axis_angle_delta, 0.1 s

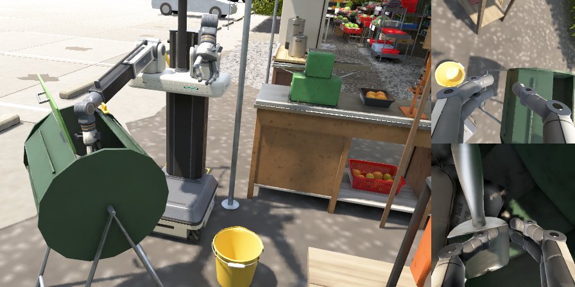R 723 -157 806, 2 14 -99, -99 -15 -4, 18, tips 0 -17 144, 12 18 147, -12 19 146. L 644 324 1219, 49 8 -87, 71 -61 34, 27, tips 0 23 146, 12 -22 146, -12 -22 146. Camera 1960 660 1570, -89 -18 -42, -23 97 6

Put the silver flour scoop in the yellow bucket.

right position: 0.0 0.0 -0.3; rotation: -0.07 0.99 0.12 0.2; gripper: 2.4; thumb: 0.0 -0.5 0.2; index: 0.0 0.0 0.0; middle: 0.0 0.0 0.0
left position: 0.0 0.0 0.0; gripper: 2.7; thumb: 0.0 0.0 0.0; index: 0.0 0.0 0.0; middle: 0.0 0.0 0.0
